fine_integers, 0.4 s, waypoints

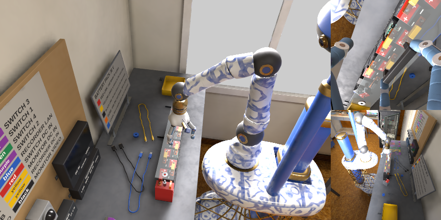R 361 -16 206, -1 0 -100, 100 0 -1, 103, tips 0 -68 146, 49 25 148, -50 25 148. Base. Camera 304 771 1075, 11 -73 -67, -99 -16 2
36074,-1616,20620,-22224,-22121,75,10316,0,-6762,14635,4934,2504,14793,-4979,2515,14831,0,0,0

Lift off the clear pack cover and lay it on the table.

36663,-16712,21203,-22237,-22130,54,8821,0,-6750,14637,3657,2155,14789,-3656,2246,14815,1,0,0
